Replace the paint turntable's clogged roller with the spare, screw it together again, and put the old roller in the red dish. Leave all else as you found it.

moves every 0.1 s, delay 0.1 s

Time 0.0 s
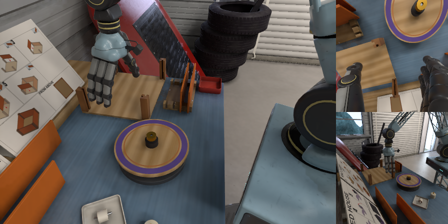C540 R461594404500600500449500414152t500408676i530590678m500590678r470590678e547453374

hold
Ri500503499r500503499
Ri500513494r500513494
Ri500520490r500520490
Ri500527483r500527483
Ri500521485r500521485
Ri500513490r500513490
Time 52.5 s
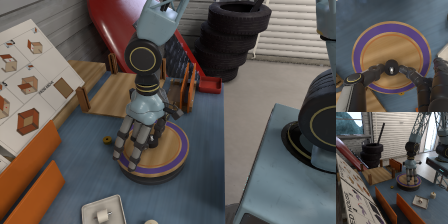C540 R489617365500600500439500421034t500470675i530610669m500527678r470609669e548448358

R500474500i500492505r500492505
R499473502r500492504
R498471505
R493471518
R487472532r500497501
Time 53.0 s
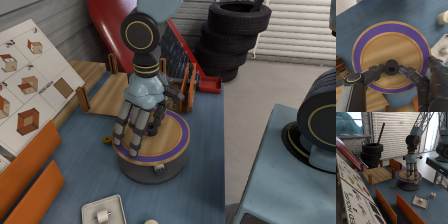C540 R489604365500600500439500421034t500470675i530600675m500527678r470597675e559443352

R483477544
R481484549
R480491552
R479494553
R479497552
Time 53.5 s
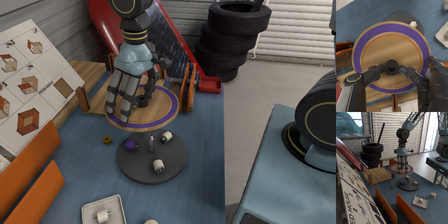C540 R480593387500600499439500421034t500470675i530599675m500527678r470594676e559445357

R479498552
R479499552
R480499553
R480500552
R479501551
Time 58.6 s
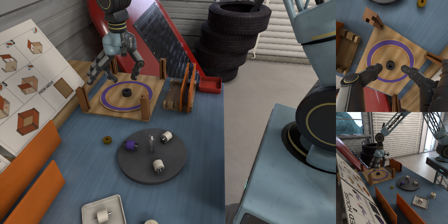C540 R460603431499600500402499481048t500463676i530624657m500535678r470624657e534462382

R507490456500540499500r500501500
R508493456500540500500
R508496456499540500500
R509497456499540500500
R509499457499539499500
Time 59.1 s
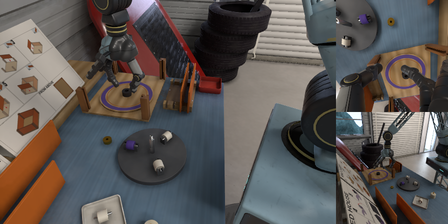C540 R464599409499600500414499552048t500463676i530625657m500535678r470625657e537453363

R508499457499538499500
R507500458500538500500
R507500458500537500500
R508501458499537500500
R508505460499537499500
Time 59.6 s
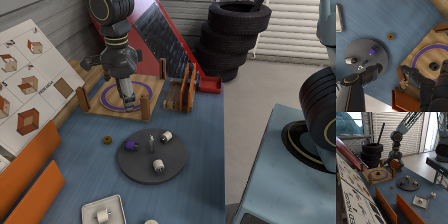C540 R468599387500600501467499594048t500463676i530625657m500535678r470625657e541449349

R508511461499538499500
R506518463500533500500
R505528470500520500500
R505535479500508500500
R502533490
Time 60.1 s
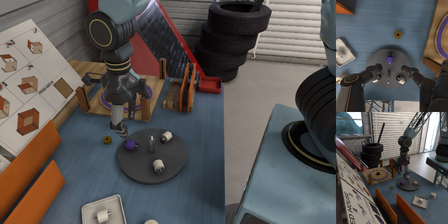C540 R472608369500600501519499598048t500463676i530625657m500535678r470625657e540448340

R501522497
R500510500
hold
R500500500
hold
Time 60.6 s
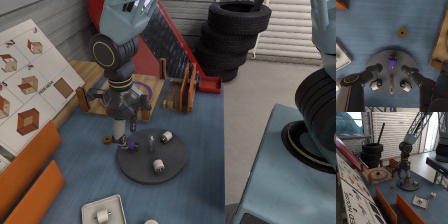C540 R472616367500600500519499598048t500463676i530625657m500535678r470625657e532452340

hold
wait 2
R501507501t500502500m500498500
R502514502500501500500t500505500m500495500
R502519502
R501520502t500502499m500496499
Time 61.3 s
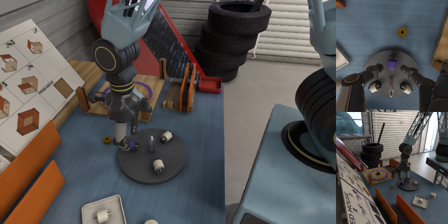C540 R472620368500600500519500598043t500466676i530625657m500532678r470625657e530453341

R501517501t500508498i500497503m500488497r500497503
R500512500t500501500i500499500m500499500r500499500
R500505499t500505499i500498501m500493498r500498501
Rt500498501i500502498m500505501r500502498
Rm500505501
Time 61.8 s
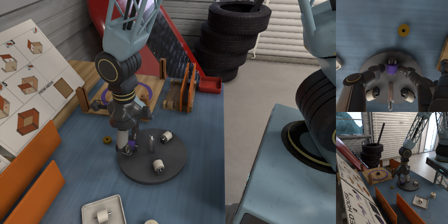C540 R472626368500600500520500598030t500471675i530622658m500524676r470622658e524456342

hold
Rt500500501m500500501
Rt500504501m500497501
Rm500496500
Rt500505500m500495500
Rt500506500m500495500
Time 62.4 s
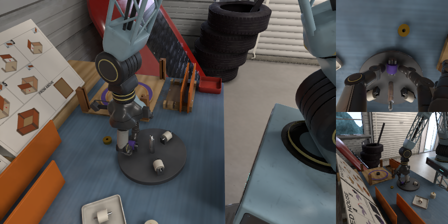C540 R472626368500600500520500598032t500471676i530625657m500526678r470625657e524456342

Rt500506500m500495500
Rt500501500m500499500
Rt500503498i500499501m500495498r500499501
Rt500505498i500493506m500491497r500494506
R500499500t500508497m500487496r500493506
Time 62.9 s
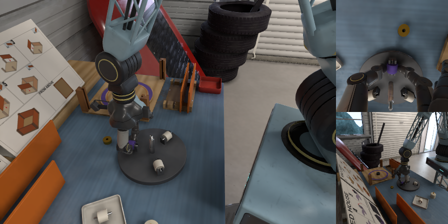C540 R472626368500600500520500598024t500475676i530624657m500523678r470624657e524456342

R500491500i500492506m500488496r500493506
R500481501i500492506r500492506
R501471501i500492506r500492506
R501464501i500492505r500492506
R503455504t500508498i500492505r500492505
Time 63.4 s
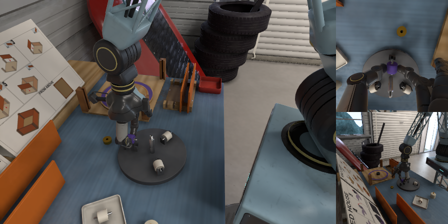C540 R473618368500600500520500598023t500476676i530612667m500522678r470612667e530453341

R506448508i500492505r500493504
R512446514499501499500i500492505r500495503
R516449520499502499500i500492504m500488496r500494503
R522457529500505499500
R528465535500508499500i500495502r500496502
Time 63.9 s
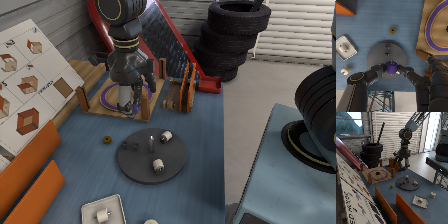C540 R478592375499600500522500598023t500476676i530599674m500522678r470602673e553444339

R532477541500510499500i500496502r500496502
R535486544500509500500
R536494546500509499500
R537498546500510499500r500497501
R536500547500510499500
